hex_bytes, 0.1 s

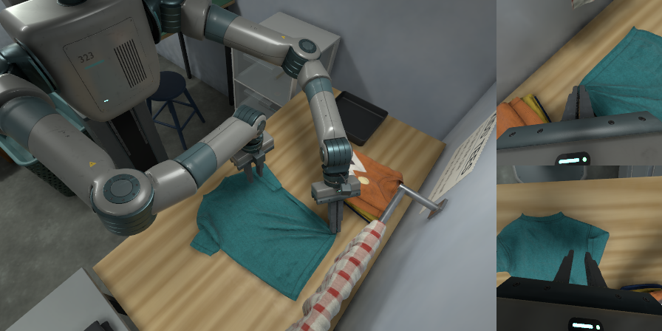R 19 748 484, 7 100 2, 81 -7 58, 28. L 268 796 322, 14 88 -46, -98 4 -21, 4. Base. Camera 1608, 0 82 57, 100 0 0

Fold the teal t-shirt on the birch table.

84086E83F81681B794C27800800800800800800F3A800800800
